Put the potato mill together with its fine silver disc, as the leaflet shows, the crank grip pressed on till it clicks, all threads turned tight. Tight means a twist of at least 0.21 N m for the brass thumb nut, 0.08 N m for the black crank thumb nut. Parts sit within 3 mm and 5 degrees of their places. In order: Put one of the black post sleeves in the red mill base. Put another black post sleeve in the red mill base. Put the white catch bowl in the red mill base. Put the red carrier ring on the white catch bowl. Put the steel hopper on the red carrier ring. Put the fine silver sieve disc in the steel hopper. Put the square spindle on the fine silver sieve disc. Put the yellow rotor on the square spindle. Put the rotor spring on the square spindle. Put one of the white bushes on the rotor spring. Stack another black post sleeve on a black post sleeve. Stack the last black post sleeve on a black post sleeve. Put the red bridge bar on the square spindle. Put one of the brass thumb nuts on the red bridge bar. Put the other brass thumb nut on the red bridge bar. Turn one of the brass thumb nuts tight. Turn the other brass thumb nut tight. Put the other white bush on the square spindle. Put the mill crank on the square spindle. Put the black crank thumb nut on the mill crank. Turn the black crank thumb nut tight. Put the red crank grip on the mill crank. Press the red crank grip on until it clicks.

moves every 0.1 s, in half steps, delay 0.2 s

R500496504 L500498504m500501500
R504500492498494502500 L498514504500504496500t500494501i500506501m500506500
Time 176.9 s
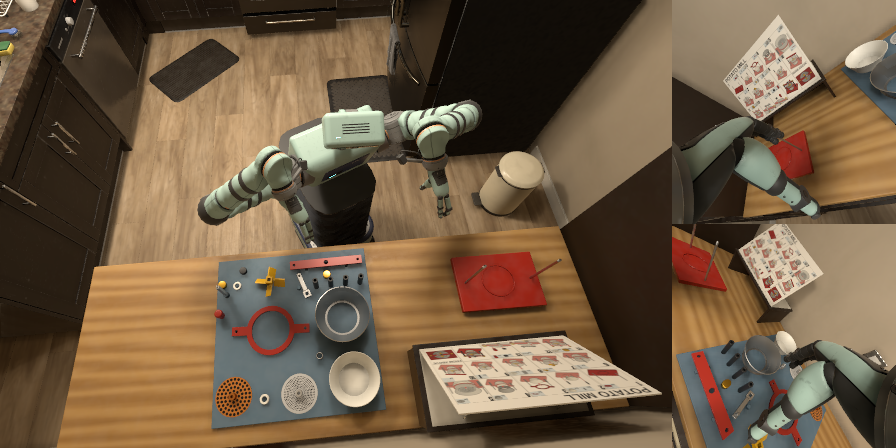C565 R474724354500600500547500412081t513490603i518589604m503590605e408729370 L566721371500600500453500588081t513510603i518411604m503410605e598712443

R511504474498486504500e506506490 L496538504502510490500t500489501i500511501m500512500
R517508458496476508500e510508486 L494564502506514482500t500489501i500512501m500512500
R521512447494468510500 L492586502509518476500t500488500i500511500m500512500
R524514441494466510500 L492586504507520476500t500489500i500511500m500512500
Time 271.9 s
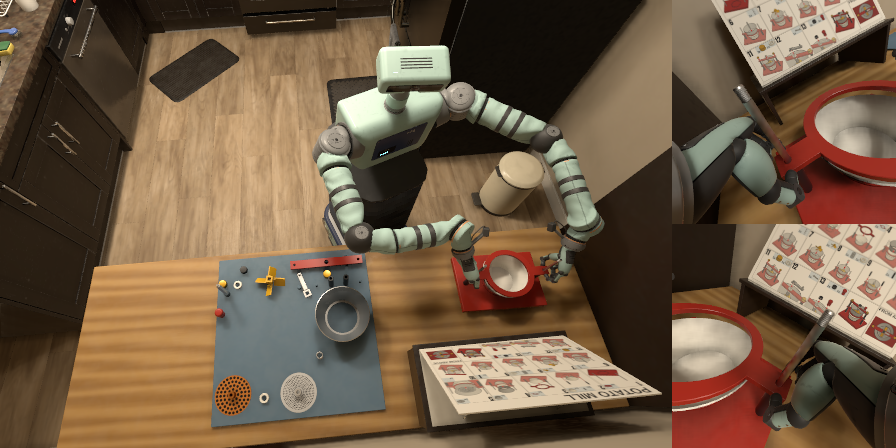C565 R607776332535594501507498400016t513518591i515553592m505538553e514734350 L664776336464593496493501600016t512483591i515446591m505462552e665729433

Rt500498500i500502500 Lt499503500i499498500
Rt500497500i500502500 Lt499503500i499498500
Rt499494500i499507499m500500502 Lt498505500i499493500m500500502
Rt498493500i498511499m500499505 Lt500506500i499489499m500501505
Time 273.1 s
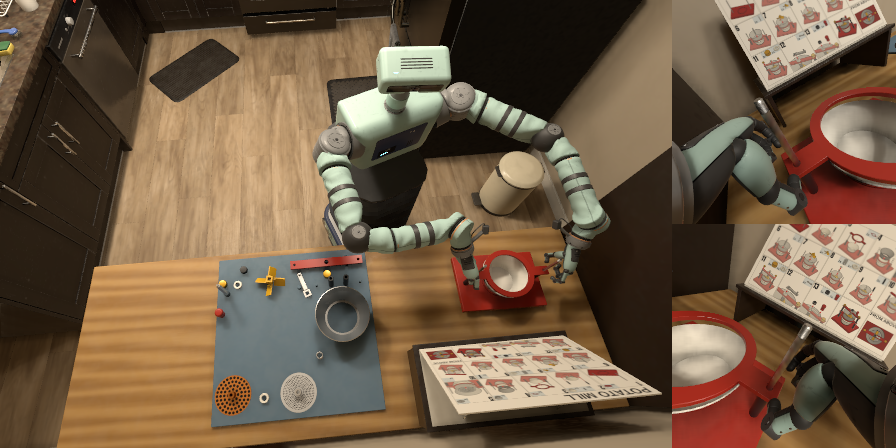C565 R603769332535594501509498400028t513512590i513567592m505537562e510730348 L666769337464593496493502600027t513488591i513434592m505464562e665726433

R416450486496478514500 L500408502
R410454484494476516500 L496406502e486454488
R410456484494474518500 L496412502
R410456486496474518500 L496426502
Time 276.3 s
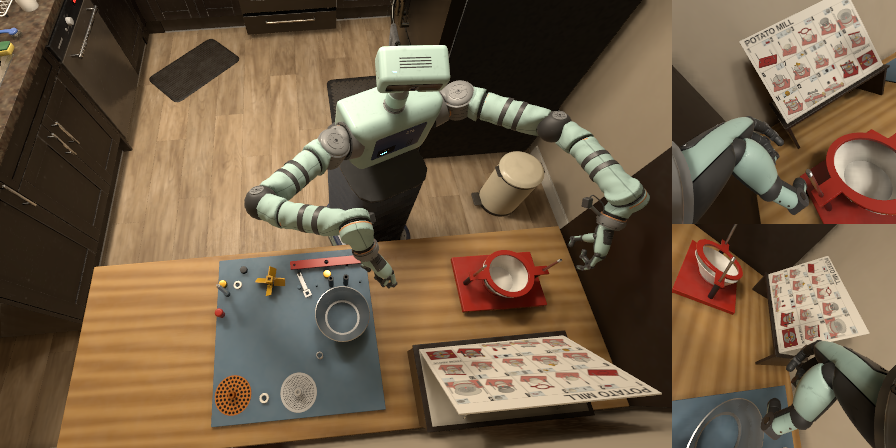C565 R525729318489599492576503435028t513512590i513567592m505536562e448709364 L667739337464593496493501600049t515498602i514418604m504454591e662712431

Lt499506499i502497499m500476502
Lm500489499
hold
hold
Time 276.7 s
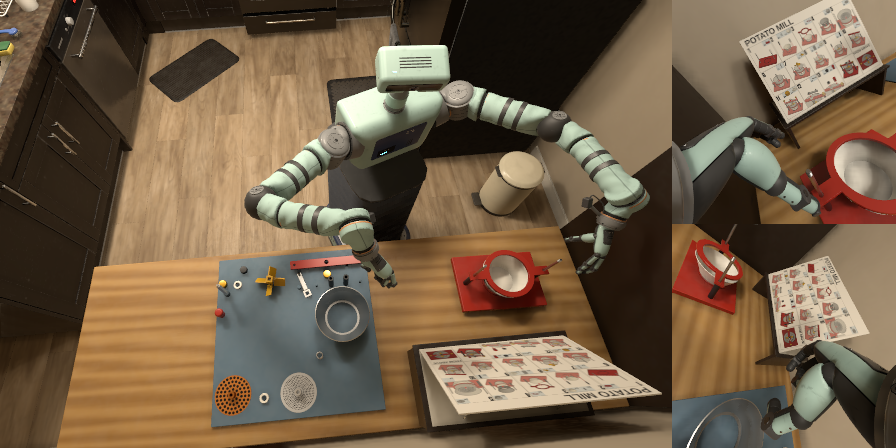C565 R525729318489599492576503435028t513512590i513567592m505536562e448709364 L667739337464593496493501600081t514510603i518413605m504414606e662712431

hold
hold
B499497499
B497488496
B493476492
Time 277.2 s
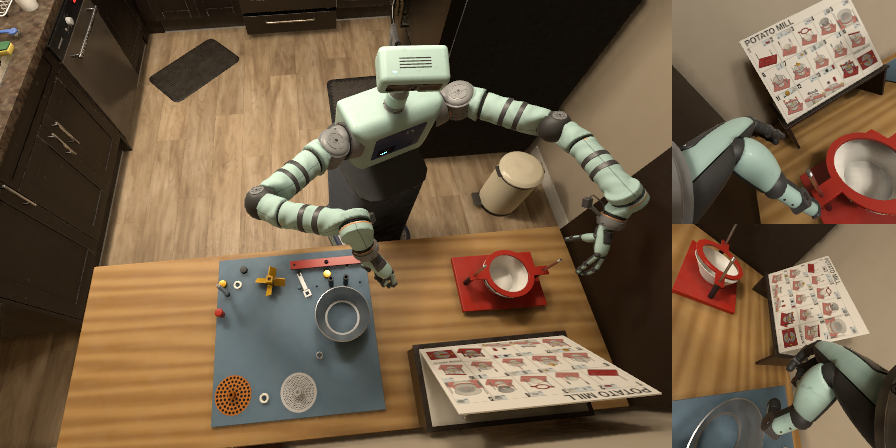C565 R524729318488599492576503435028t513512590i513567592m505536562e447709365 L666739337464593496493501600081t513511603i518413605m504411606e661712431

B490466489
B487456486
B485449483
R496498502500500500500 B484443481
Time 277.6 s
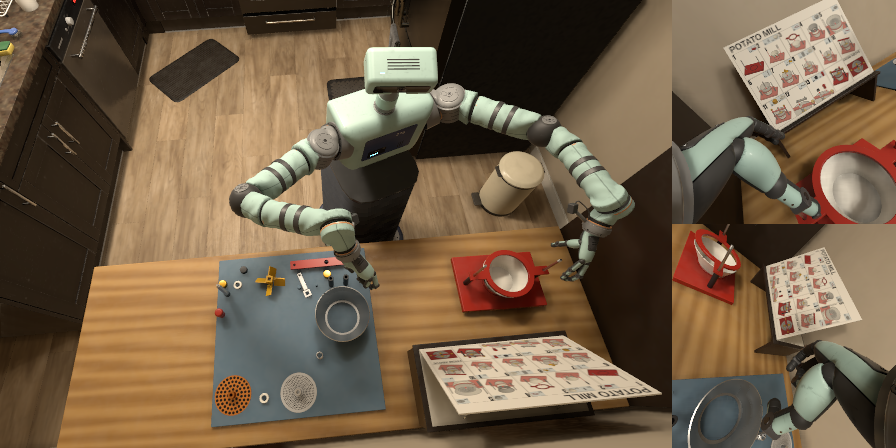C565 R505729316488599492574503433028t513512590i513567592m505536562e429709366 L648739331464593497496501600081t513511603i518413605m504411605e646712425

R500498502 B483440481
B482439480
B482439480
B483442481
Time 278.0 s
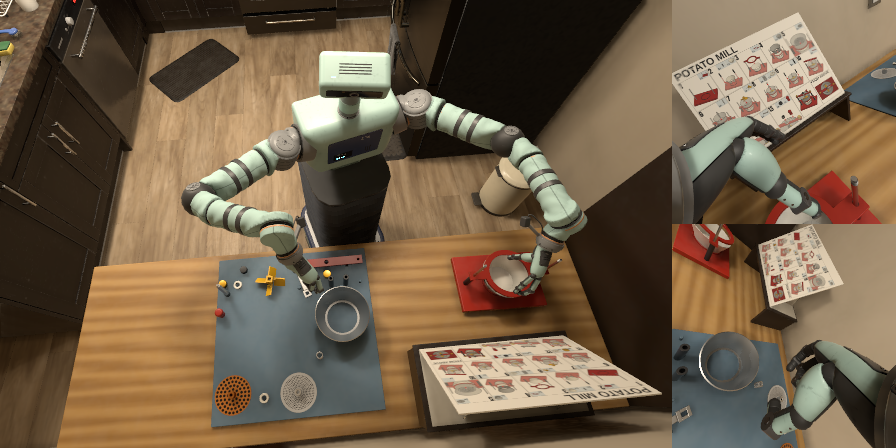C565 R469730314488599493570503428028t513512590i513567592m505536562e397709368 L613739320464593500502501600081t513511603i518413605m504411605e616712415

B484448483
B487455485
B490463488
B492473491
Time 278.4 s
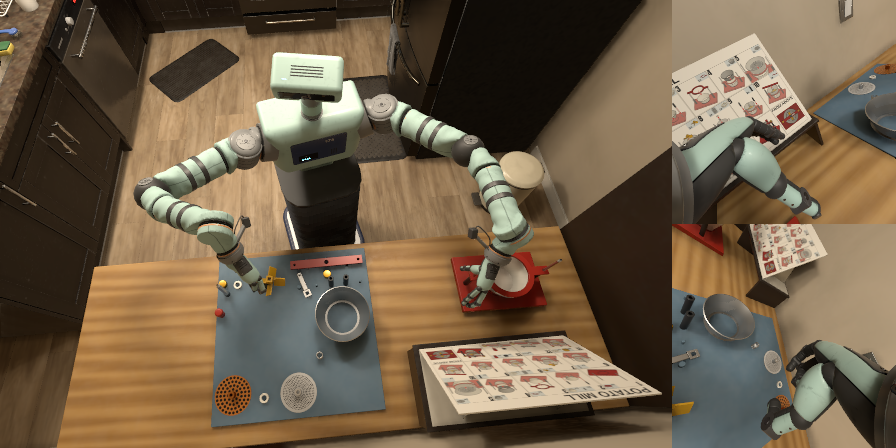C565 R433730315488599493566503425028t513512590i513567592m505536562e368709372 L577738313464593502508501600081t513511603i518413605m504411605e589712408

B495484495
hold
hold
hold
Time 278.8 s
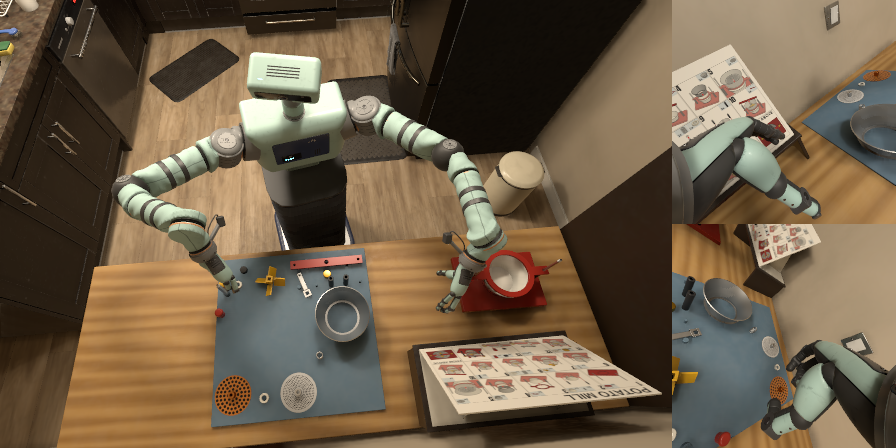C565 R426730316488599494565503424028t513512590i513567592m505536562e358709374 L569739312464593502509501600081t513511603i518413605m504411605e580712405

hold
hold
hold
hold
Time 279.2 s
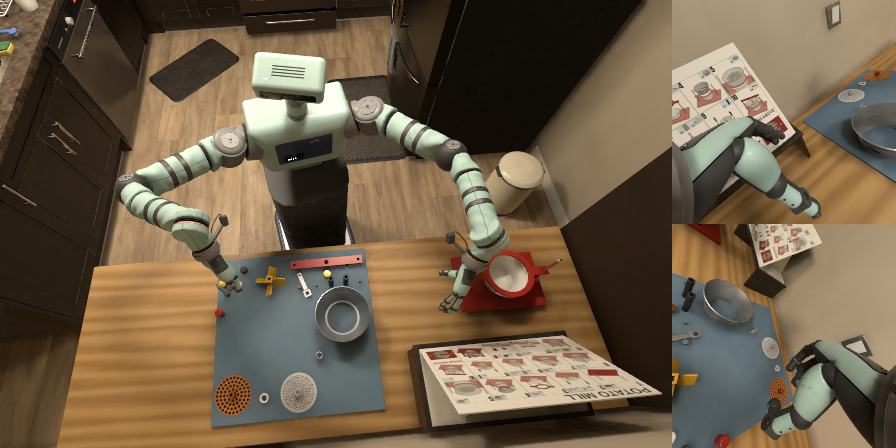C565 R427729316487599494565503424028t513512590i513567592m505536562e358709374 L570739312464593502509501600081t513511603i518413605m504411605e580712405

hold
hold
hold
hold
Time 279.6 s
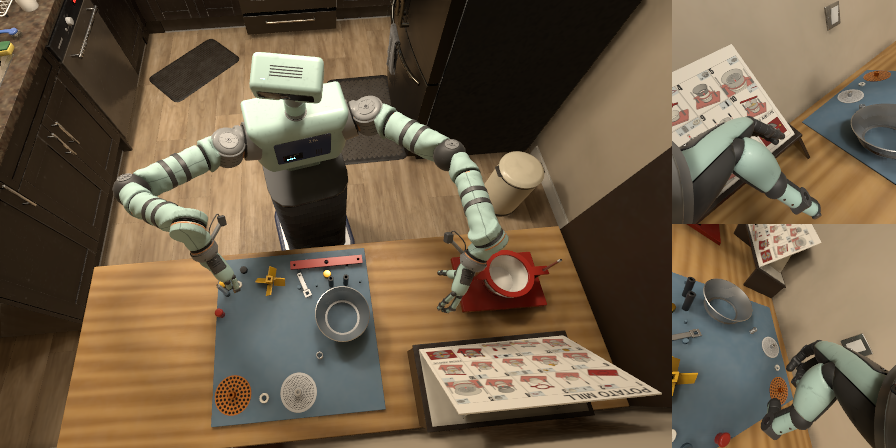C565 R427729316487599494565503424028t513512590i513567592m505536562e358709374 L570739312464593502509501600081t513511603i518413605m504411605e580712405

hold
hold
hold
hold
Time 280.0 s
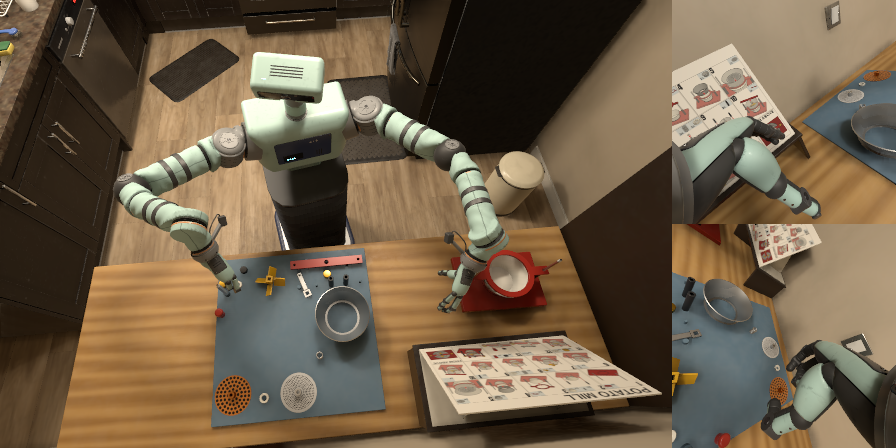C565 R426729316487599494565503424028t513512590i513567592m505536562e358709374 L570739312464593502509501600081t513511603i518413605m504411605e580712405

L480506509492504498500t499489501i500505500m500505499
L460516517484506498500t499484501i500510500m500511499
L441524524478510495500t500485501i500510500m500512500
L427532528472514495500t500487500m500513500
L419536530470514495500t500487500i500507499m500513500
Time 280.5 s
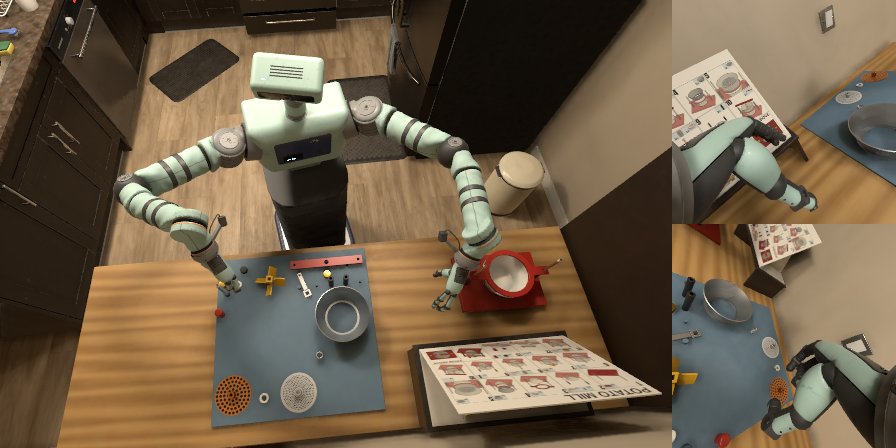C565 R427729316487599494565503424028t513512590i513567592m505536562e358709374 L562743314466594494514511598063t513497604i518423606m504420605e586714412

L419536530470514495500t500487500i500510500m500512500
L419538530470516495500t500487500i500511500m500512500
L419538528470516495500i500512500m500512500e508514510
L419538528470514495500t500498500i500511500m500505500e504514504
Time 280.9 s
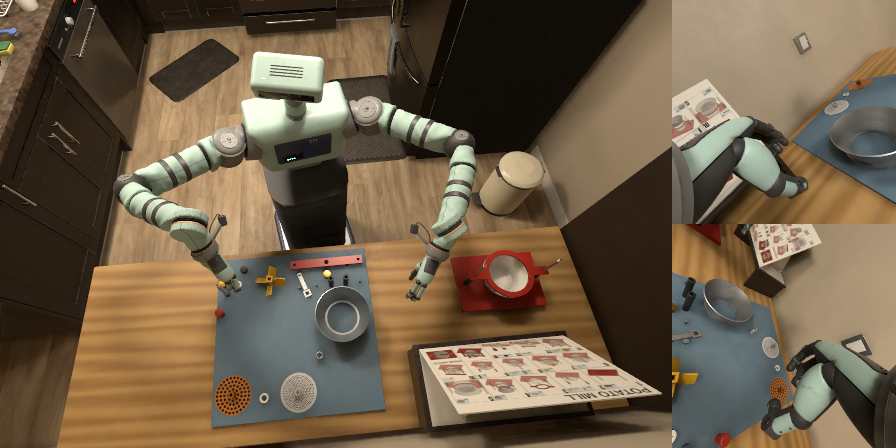C565 R426729316487599494565503424028t513512590i513567592m505536562e358709374 L545751319469592476525533591036t513483605i518433606m504435605e591719420

L419538530470514495500t500498500i500506500m500505500e502538498
L417538532470516495500m500501500e500574494
L419540530470516495500t500494499i500503499m500503500
L437548522474512495500t500499500i500502500m499500500
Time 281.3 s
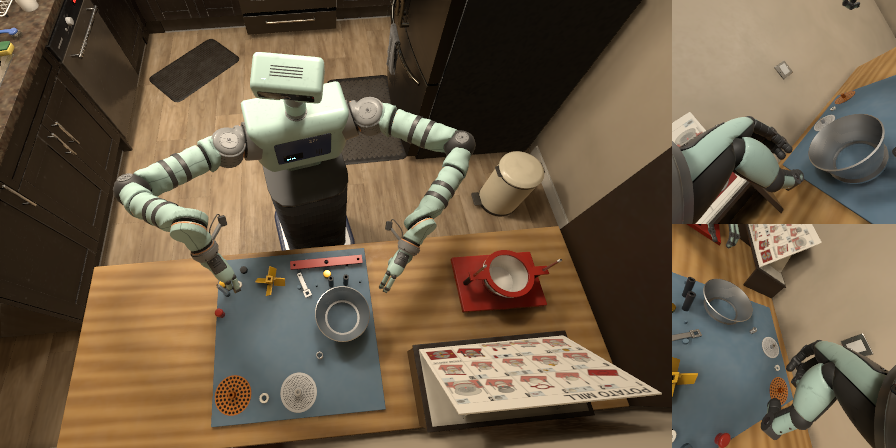C565 R426729316487599494565503424028t513512590i513567592m505536562e358708374 L529759324469587461535549580024t513479605i518443606m504442605e592727420

L458554513480508497500t500496499i500504499m500502500
L474552501t500502500i500499500m500501500
L486542494i500499500
L494522494
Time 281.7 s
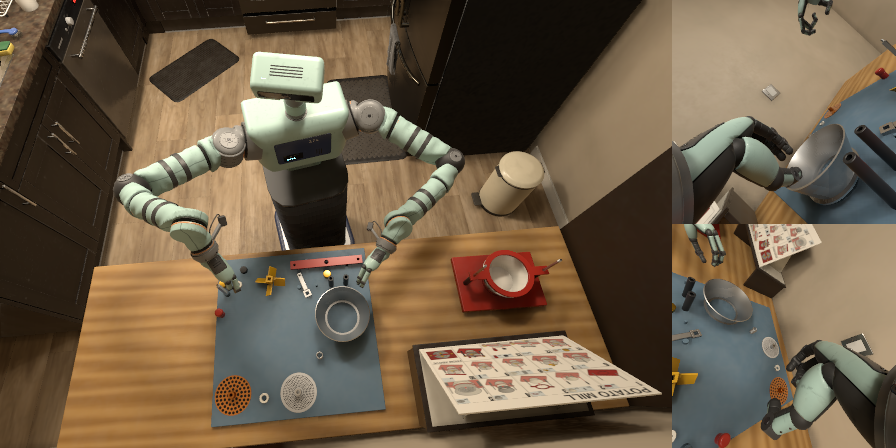C565 R427729316487599494565503424028t513512590i513567592m505536562e358709374 L516772327467580449542560568018t513475604i517446605m503444605e589748420

hold
hold
hold
L498512496498500498500
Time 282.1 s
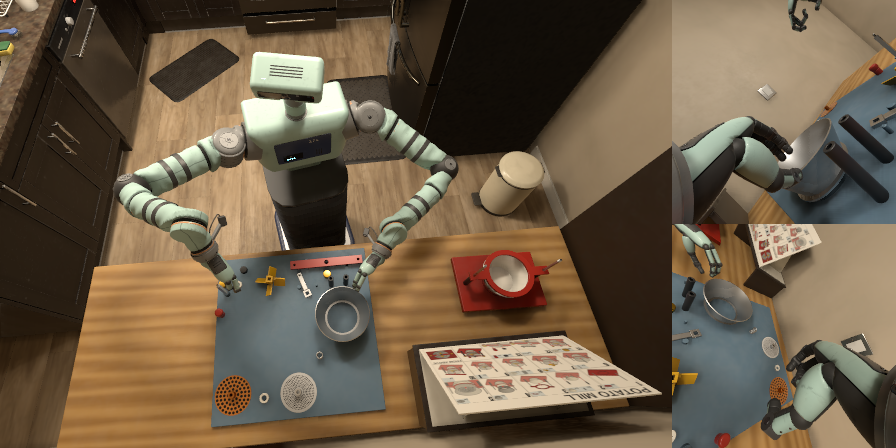C565 R426729316487599494565503424028t513512590i513567592m505536562e358709374 L515775326468580449542560568021t513478604i518444605m504444605e588750419

L494530490
L492538486
L490540484
L490538486
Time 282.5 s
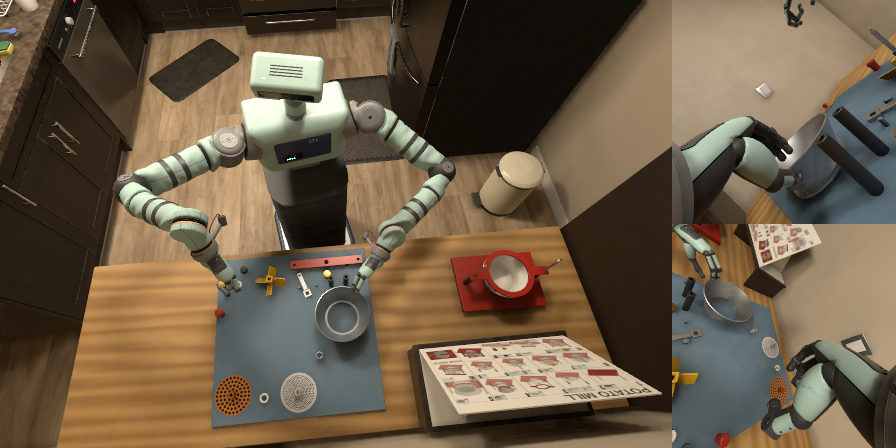C565 R426729316487599494565503424028t513512590i513567592m505536562e358709374 L514780324468580449543560567021t513478604i518444605m504444605e586754418

L490534488
L492526492
L496516496
L498508498
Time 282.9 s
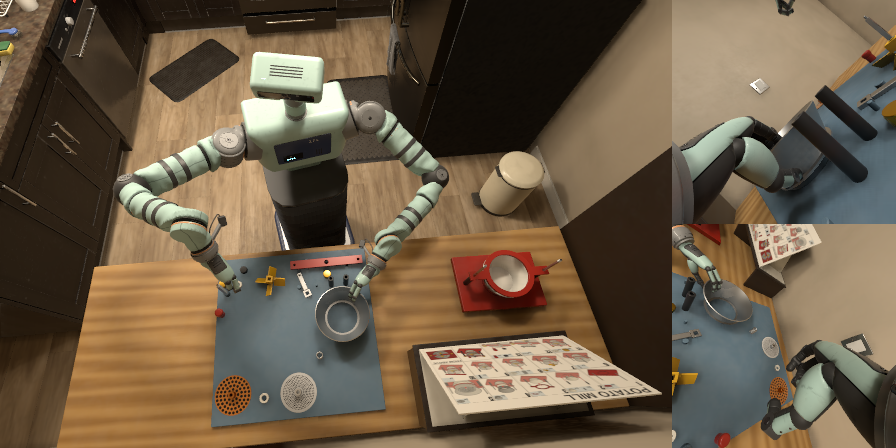C565 R426729316487599494565503424028t513512590i513567592m505536562e358709374 L512789320468580449543560567021t513478604i518444605m504444605e581760416

hold
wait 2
Lt500496500i500505500m500505500
hold
Lt500496500i500505500m500505500
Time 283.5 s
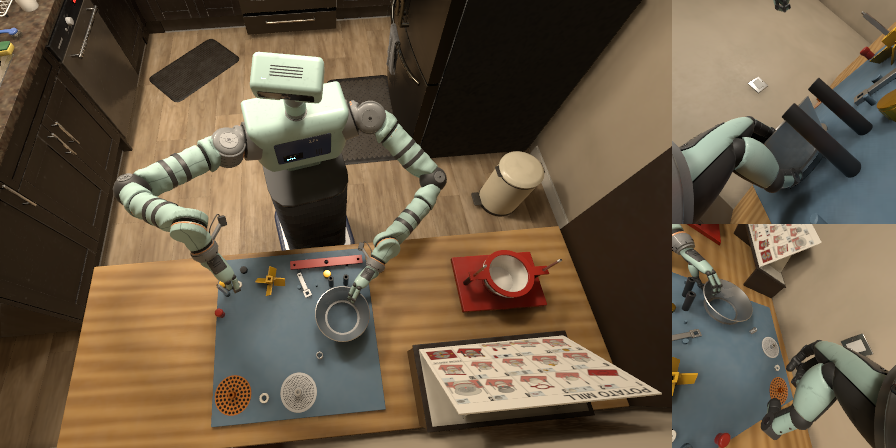C565 R426729316487599494565503424028t513512590i513567592m505536562e358709374 L512790320468580449543560567017t513476604i518446605m504447605e581761415

Lt500497500i500505500m500505500
Lt500497500i500505500m500505500
Lt500497500i500505500m500505500
Lt500496500i500506500m500501500
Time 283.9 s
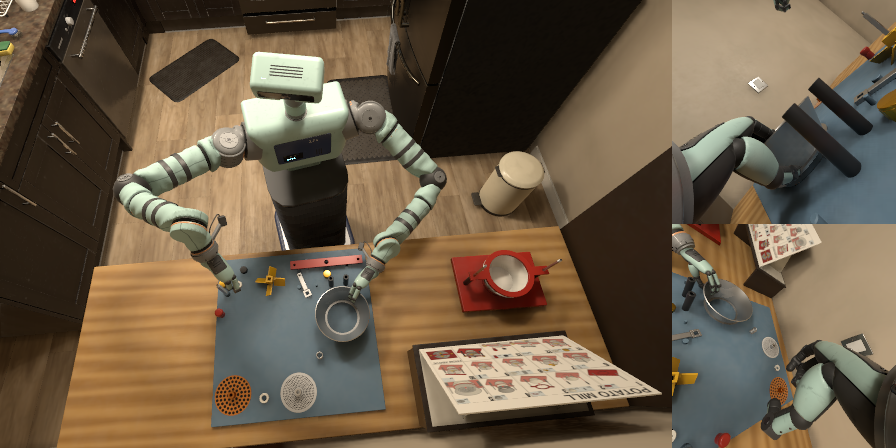C565 R426729316487599494565503424028t513512590i513567592m505536562e358709374 L512790320468580449543560567008t513473604i518451605m504452605e581761415

Li500500499m500499500
Lt500496500i500499499
Lt500496500
Lt500496500
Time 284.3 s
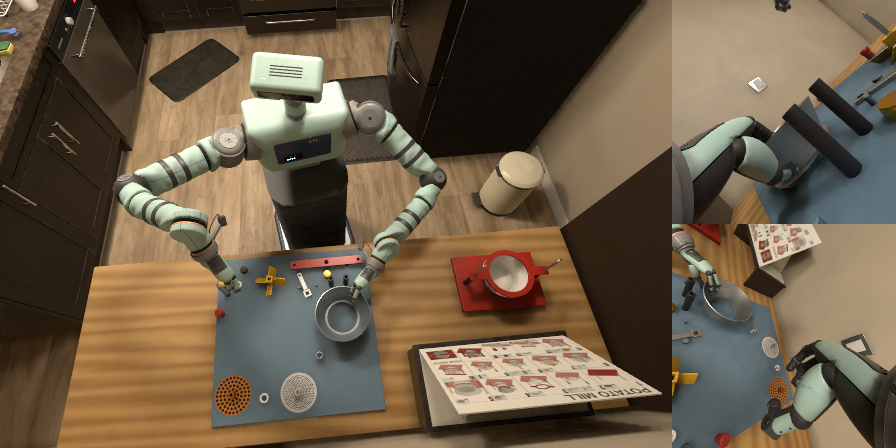C565 R426730316487599494565503424028t513512590i513567592m505536562e358709374 L512790320468580449543560567004t513469604i518453605m503452606e581761415

L500494502t500496500
L500494502t500498499i500502499m500502499
L500494502t501492497i500505498m500504498
Lt501487495i499509497m500506498
L500494504t501487494m500505498
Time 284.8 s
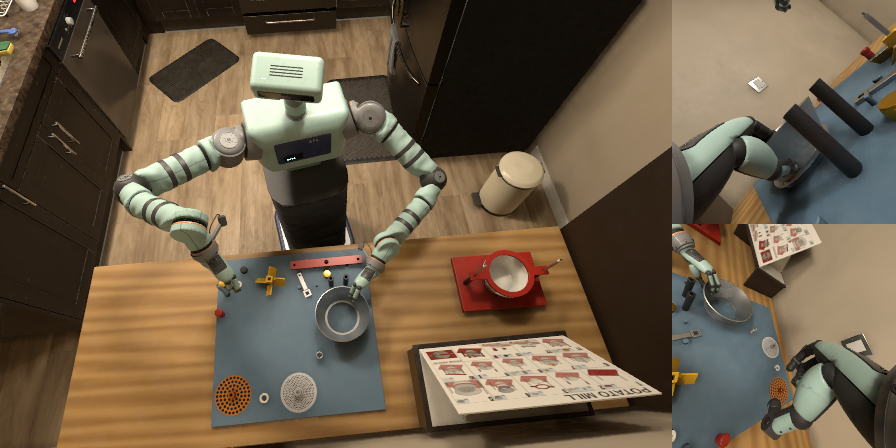C565 R426729316487599494565503424028t513512590i513567592m505536562e358709374 L512790320468580449543560567000t513466604i518453605m503453605e581761415

L502488504496500502500
L502478504492500506500t501487495i500508497
L500472504488500508500m501505498
L500470504488500508500
L502474504490500506500
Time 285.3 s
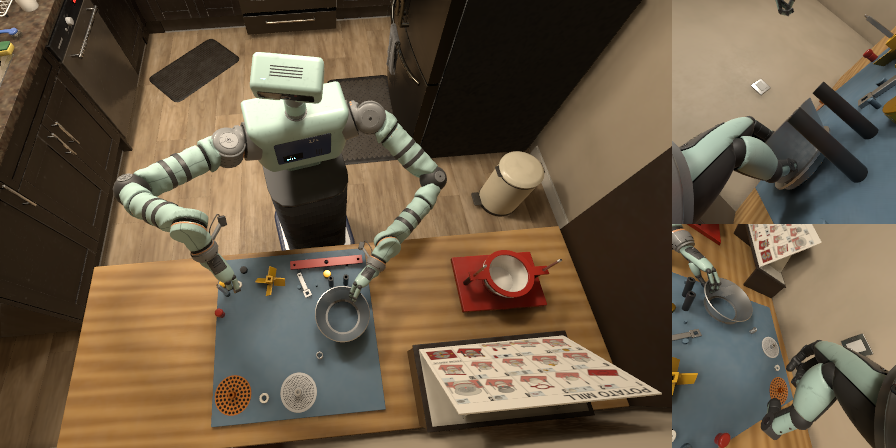C565 R426729316487599494565503424028t513512590i513567592m505536562e358709374 L512787320466577446541564565000t513466604i517454605m503454605e581763417

hold
L500492502
L500494502498500502500
Lt504486495i499505498
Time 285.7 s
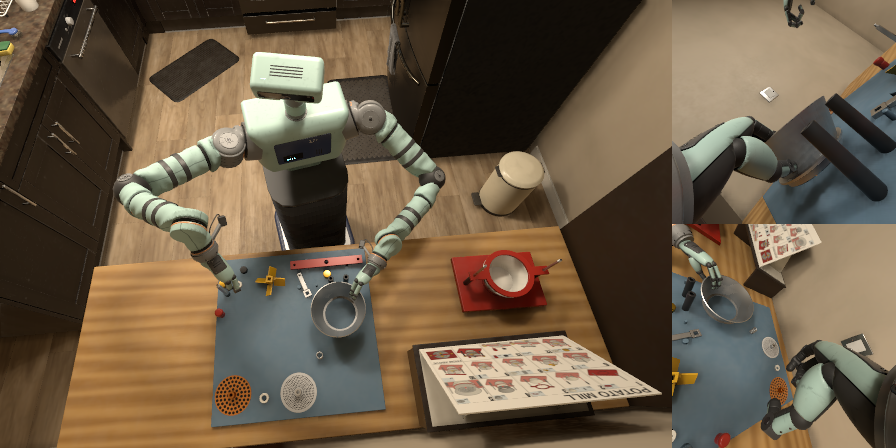C565 R426729316487599494565503424028t513512590i513567592m505536562e358709374 L512783320464573442539568562000t511466604i518455604m504452606e581764418

hold
L506486502498498502500
L516468496498492502500
L528448491498486504500
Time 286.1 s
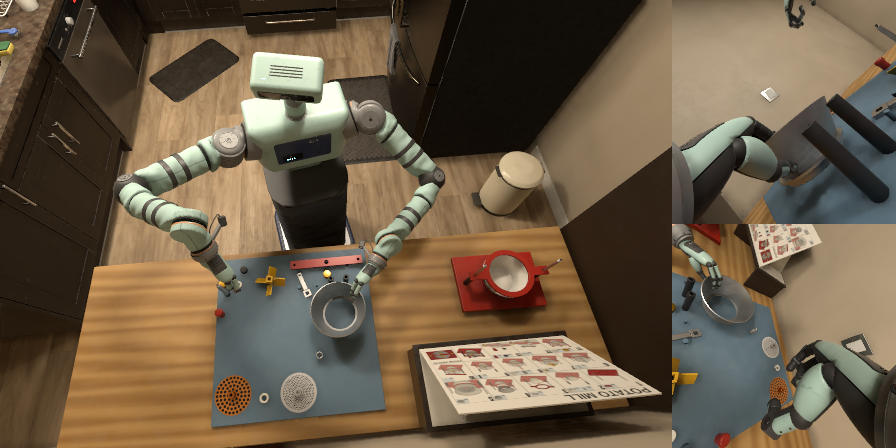C565 R426729316487599494565503424028t513512590i513567592m505536562e358709374 L512783320464573442539569562000t512466604i517455604m504453606e581764419

L536432489498482506500
L542422485500478506500
L544418485500476506500
L546416483498476506500t504486494m500507496e508474490
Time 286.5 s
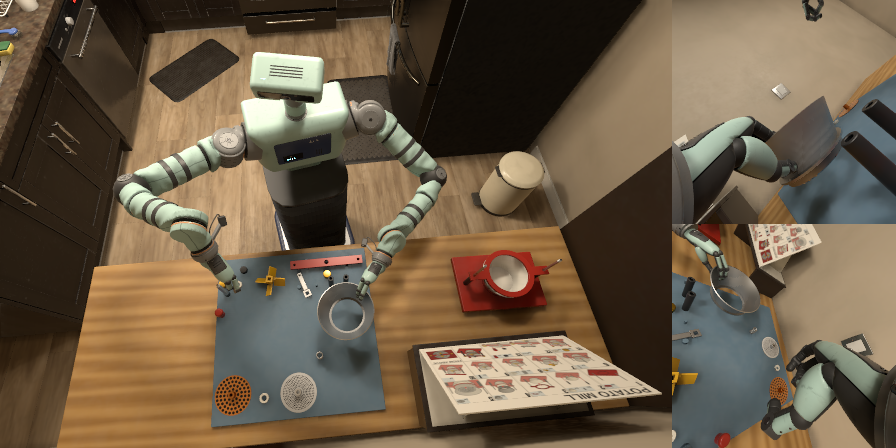C565 R426729316487599494565503424028t513512590i513567592m505536562e358709374 L520769316470572437528570566000t512466604i517455604m504453606e583762419

L546416483498476506500e508468488
L546414483498476506500e502472484
L546416483498476506500
L546418485498478506500
